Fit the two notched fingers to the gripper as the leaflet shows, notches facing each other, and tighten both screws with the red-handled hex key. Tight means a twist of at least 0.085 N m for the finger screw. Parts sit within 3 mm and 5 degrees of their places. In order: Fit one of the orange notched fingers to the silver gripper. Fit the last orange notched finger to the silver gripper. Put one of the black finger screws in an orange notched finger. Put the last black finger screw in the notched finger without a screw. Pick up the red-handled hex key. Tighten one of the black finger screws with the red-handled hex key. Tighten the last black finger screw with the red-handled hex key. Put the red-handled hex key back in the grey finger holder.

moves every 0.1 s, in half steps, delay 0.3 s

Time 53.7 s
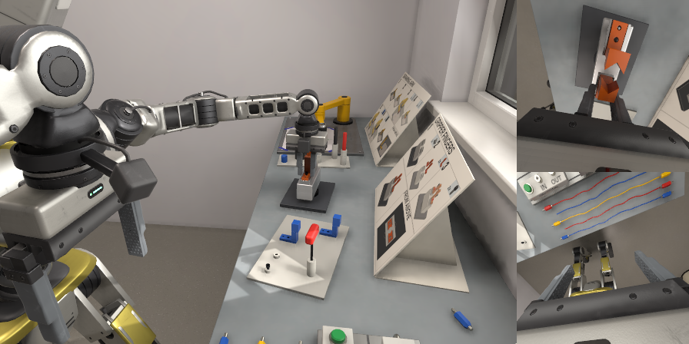C526 R455571321500600500469500405110e415536264 L529626493500600500594500466026e457575497

L473498435500538502500
L468506422498538502500
L468512418498538500500
L466514420500538500500
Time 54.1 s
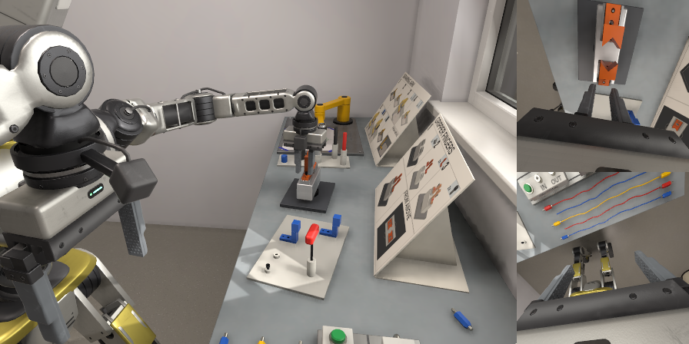C526 R455571321500600500469500405110e415536264 L526622486500600501588500452026e455574498

L466514418500536500500e500500500
L466516416498536500500e506508496
L466516418498538502500e512516491
L466518420500538502500
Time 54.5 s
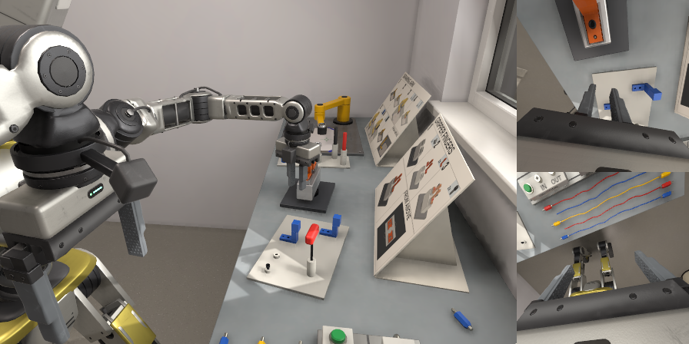C526 R455571321500600500469500405110e415536264 L519625468500600501570500429026e453573499

L468518420500536500500
L468522418500538500500
L468522420500538500500
L466522420500536500500
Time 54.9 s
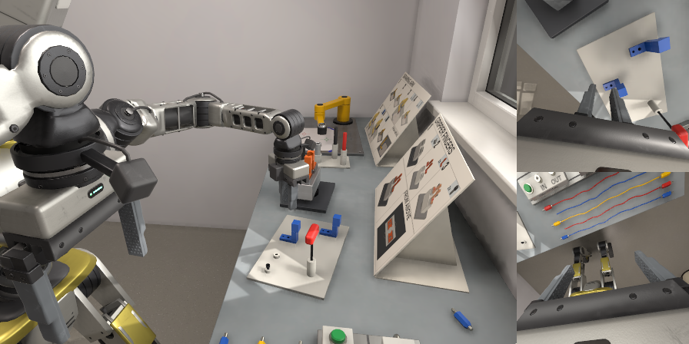C526 R455571321500600500469500405110e415536264 L511628450500600501547500412026e456576497

L468522420498536500500
L468524422498538502500
L470524427500538500500
L475524439500538500500
